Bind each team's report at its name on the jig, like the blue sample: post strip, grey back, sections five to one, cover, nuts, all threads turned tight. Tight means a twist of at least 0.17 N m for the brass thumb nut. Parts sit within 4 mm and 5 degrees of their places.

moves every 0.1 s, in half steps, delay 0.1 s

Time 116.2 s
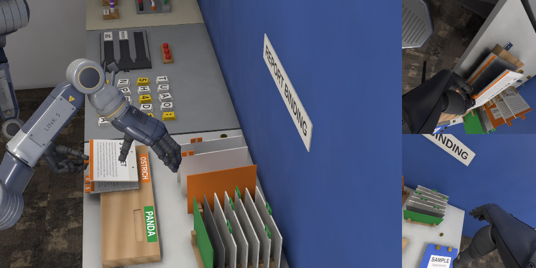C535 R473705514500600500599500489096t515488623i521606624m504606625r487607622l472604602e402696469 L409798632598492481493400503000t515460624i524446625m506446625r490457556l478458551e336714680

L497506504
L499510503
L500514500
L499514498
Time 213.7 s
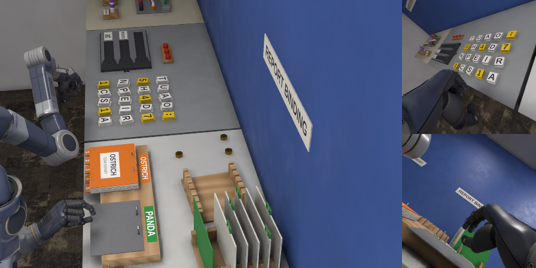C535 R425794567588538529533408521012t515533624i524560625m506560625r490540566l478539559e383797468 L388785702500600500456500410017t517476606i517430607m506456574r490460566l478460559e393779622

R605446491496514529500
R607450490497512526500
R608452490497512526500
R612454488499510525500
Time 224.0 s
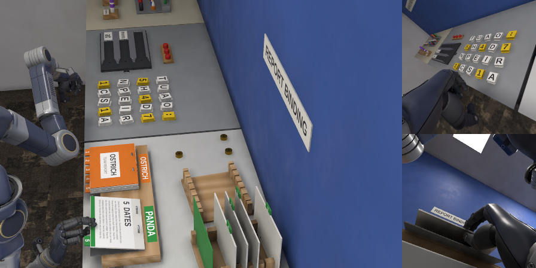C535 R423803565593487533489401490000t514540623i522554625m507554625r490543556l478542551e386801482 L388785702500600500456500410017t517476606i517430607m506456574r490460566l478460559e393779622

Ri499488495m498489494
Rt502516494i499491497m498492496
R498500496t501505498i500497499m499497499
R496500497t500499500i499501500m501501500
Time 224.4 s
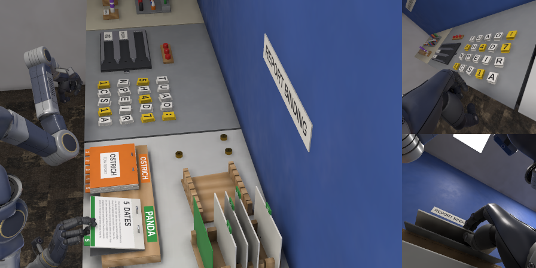C535 R423803565593487533490401490000t514540623i523554625m506554625r490543556l478542551e386801482 L387785702500600500456500410017t517476606i517430607m506456574r490460566l478460559e393779622

R494498496t500498500i499502500m501502500
R489498496t500497500i499503500m501503500
R485502496500498500500i499503500m500503500
R481504494499494503500t500498500
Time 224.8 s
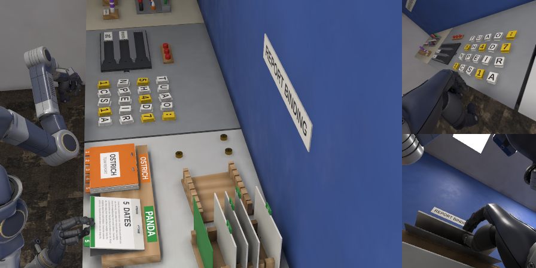C535 R422804565593487533490401490005t514536624i522557625m508557625r490543556l478542551e386801482 L388785702500600500456500410017t517476606i517430607m506456574r490460566l478460559e393779622

R477504489499484507500
R472502487500474509500
R464500486501468511500t500500499
R460496486501468515500t501500500i501500500m500501500r500499502l500499501e467478445
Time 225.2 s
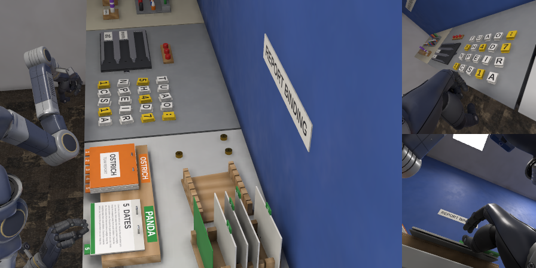C535 R416804564588492547496401490009t514535624i522558625m507559625r490543556l478542551e382800476 L387785702500600500456500410017t517476606i517430607m506456574r490460566l478460559e393779622

R469490491498486523500i501501500r500498506l500498505e471480459
R483480497491506531500t501499501i502501500m499501500r500499504l500499504
R501470502487518542500m499501500r500498504l501498504
R520460504484522550500i501501500r500499505l501499504
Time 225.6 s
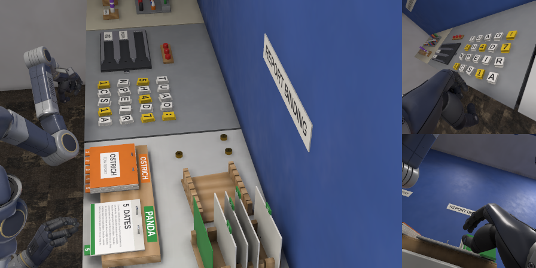C535 R411802563585512552517402494010t515534624i523559625m507560625r490541560l478540555e376796467 L387785702500600500456500410017t517476606i517430607m506456574r490460566l478460559e393779622

R544454503486522554500l501499504
R565452502489520554500r500501503l500501503
R584450499492516553500r500500502l500500502e469500524
R596450496494514547500e479508539
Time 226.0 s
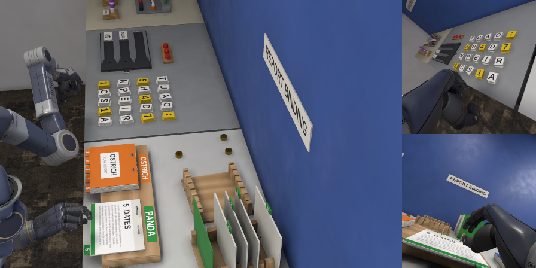C535 R422794563579551535555417497011t515534624i524560625m506560625r490540565l479539559e370794466 L387785702500600500456500410017t517476606i517430607m506456574r490460566l478460559e393779622

R605450491497512544500r500500501
R608452490500508540500
R608456485500506536500
R607458481499504534500
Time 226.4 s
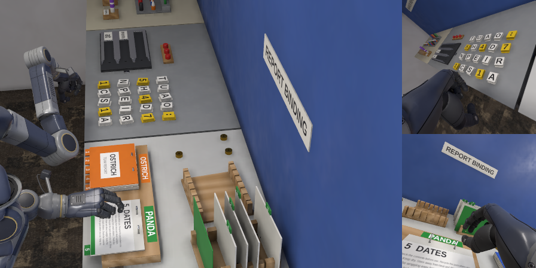C535 R444785562560575528579439494011t515534624i524560625m506560625r490540566l478539560e370798478 L387785702500600500456500410017t517476606i517430607m506456574r490460566l478460559e393779622

R608460479500502531500
R608464476500500531500
R611464473500498531500
R612462470501496530500
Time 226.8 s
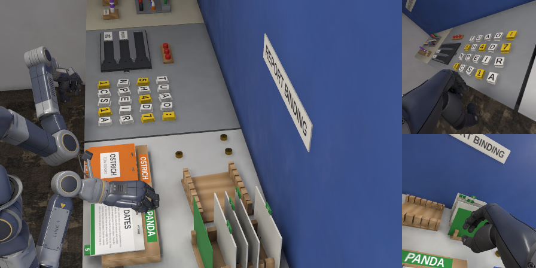C535 R468777557541587527591459493011t515534624i524560625m506560625r490540566l478539560e402801492 L388785702500600500456500410017t517476606i517430607m506456574r490460566l478460559e393779622

R613464467503494530500
R612466465502492528500
R612470461502490526500
R612474456503486525500
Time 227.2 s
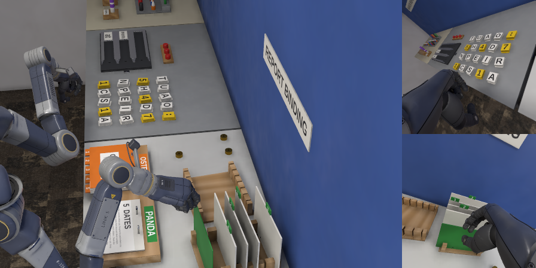C535 R492770550520594529598480497011t515534624i524560625m506560625r490540566l478539560e429792495 L388785702500600500456500410017t517476606i517430607m506456574r490460566l478460559e392779622

R609484454503480525500
R602496455503474521500
R574510464504472513500
R540520478504474507500
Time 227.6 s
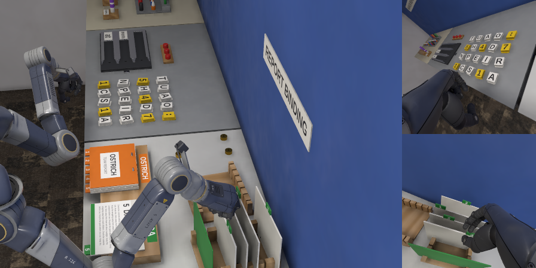C535 R515767541498595532599498514011t515534624i524560625m506560625r490540566l478539560e445779493 L388785702500600500456500410017t517476606i517430607m506456574r490460566l478460559e392779622

R515518490502484504500
hold
R498502501
hold
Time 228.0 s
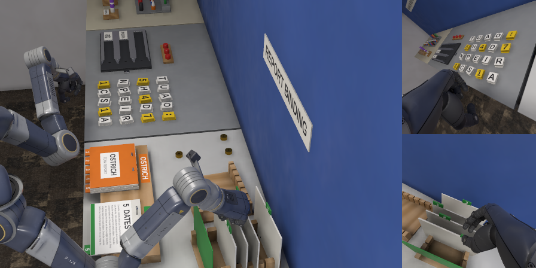C535 R518770539492594533597500523011t515534624i524560625m506560625r490540566l478539560e447777490 L388785702500600500456500410017t517476606i517430607m506456574r490460566l478460559e392779622

hold
hold
hold
R498500501500498500500
hold
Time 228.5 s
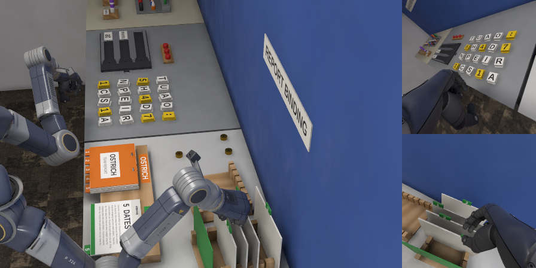C535 R518770539492594533597500523011t515534624i524560625m506560625r490540566l478539560e447777491 L388785702500600500456500410017t517476606i517430607m506456574r490460566l478460559e392779622

hold
hold
R496506497
R496516497
R497522499
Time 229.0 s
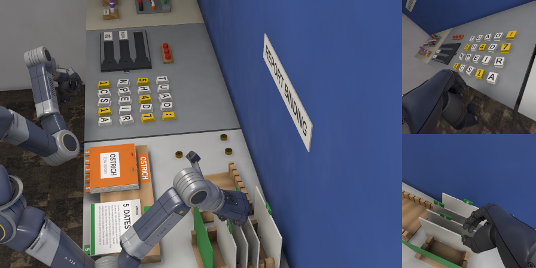C535 R518772539492594533597500524011t515534624i524560625m506560625r490540566l478539560e447777491 L388785702500600500456500410017t517476606i517430607m506456574r490460566l478460559e392779622

R497522499502500499500
R497518499
R499514498
R497510499
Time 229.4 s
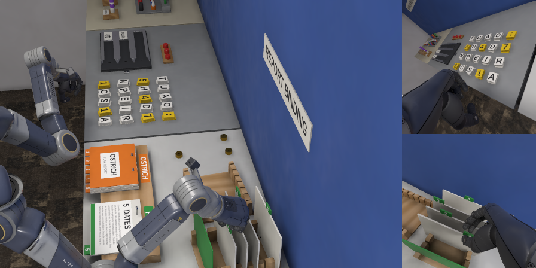C535 R518776539492594534597500524011t515534624i524560625m506560625r490540566l478539560e444780490 L388785702500600500456500410017t517476606i517430607m506456574r490460566l478460559e392779622

R497506499
R499502498
hold
hold
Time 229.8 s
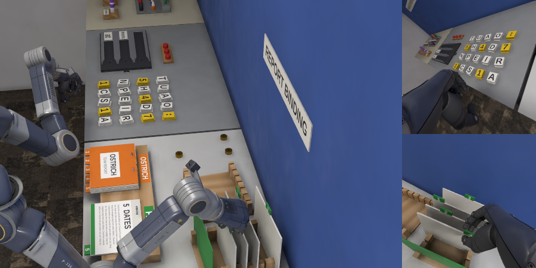C535 R518778539492594533597500524011t515534624i524560625m506560625r490540566l478539560e443781490 L388785702500600500456500410017t517476606i517430607m506456574r490460566l478460559e392779622

hold
R497498499
hold
R497496499
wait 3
Rt500505500i500495500m500495500
hold
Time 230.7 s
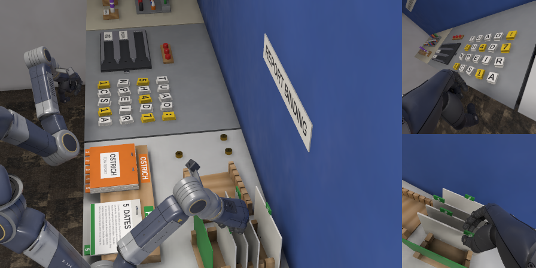C535 R518777539492594533597500524011t515534624i524560625m506560625r490540566l478539560e443781490 L388785702500600500456500410017t517476606i517430607m506456574r490460566l478460559e392779622

Ri500495500m500494500
Rt500504500i500494500m500494500
Rt500502500i500496500m500497500
Rt501509497i499496498m499496498r500500499l501501499
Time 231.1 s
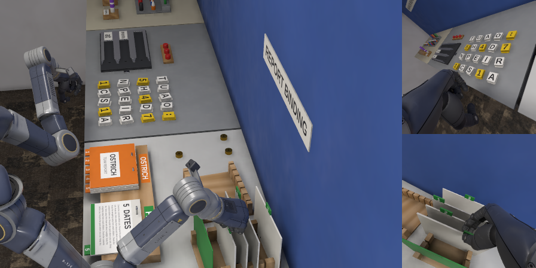C535 R518777539492594534597500524001t515538625i524554626m507554626r490540566l478539560e443781490 L388785702500600500456500410017t517476606i517430607m506456574r490460566l478460559e392779622

Rt502519492i498493496m499493495r500500497l501500497
Rt503525489i497490495m499490494
Rm499490494r500500497l501500497
Ri497488495m499488494r500500497l501500497
hold
